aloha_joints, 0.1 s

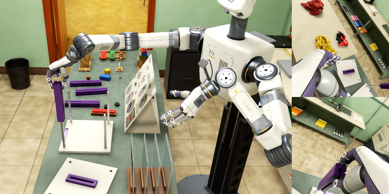R joints 84 30 -64 60 42 -81 65, 777 -291 367, 15 12 -98, 79 -62 5, 25, tips 15 26 125, 24 64 126, 6 66 125, -10 43 56, -21 40 53. L joints 58 52 -27 128 62 -89 124, 530 174 463, 37 -79 -49, -72 -57 39, 96, tips 15 12 123, 21 -106 124, 4 -106 125, -13 -107 122, -28 -104 102. Torso joints 781. Base. Camera 1145 944 1134, -47 -70 -54, -85 53 5
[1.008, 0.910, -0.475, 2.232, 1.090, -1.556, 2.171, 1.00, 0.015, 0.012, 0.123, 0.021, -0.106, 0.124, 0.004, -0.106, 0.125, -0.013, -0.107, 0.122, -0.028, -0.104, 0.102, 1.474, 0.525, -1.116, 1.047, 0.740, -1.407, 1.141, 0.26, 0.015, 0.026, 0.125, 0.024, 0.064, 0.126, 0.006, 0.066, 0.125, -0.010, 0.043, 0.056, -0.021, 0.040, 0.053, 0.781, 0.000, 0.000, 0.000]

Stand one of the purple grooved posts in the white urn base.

[1.017, 0.908, -0.474, 2.230, 1.094, -1.563, 2.172, 1.00, 0.015, 0.012, 0.123, 0.021, -0.106, 0.124, 0.004, -0.106, 0.125, -0.013, -0.107, 0.122, -0.028, -0.104, 0.102, 1.416, 0.547, -1.161, 1.076, 0.734, -1.341, 1.195, 0.10, 0.016, 0.045, 0.120, 0.022, 0.055, 0.123, 0.006, 0.058, 0.122, -0.010, 0.043, 0.056, -0.021, 0.040, 0.054, 0.778, 0.000, 0.000, 0.000]
